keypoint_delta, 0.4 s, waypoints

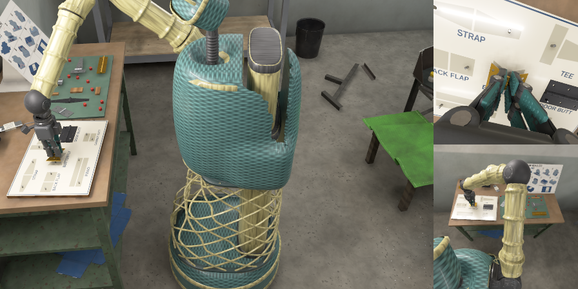R -617 1148 1243, 1 100 0, 0 0 100, 8. Base. Camera 1208, 0 67 74, 100 0 0

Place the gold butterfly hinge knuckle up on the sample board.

R500513500500501505499501496 B500500500
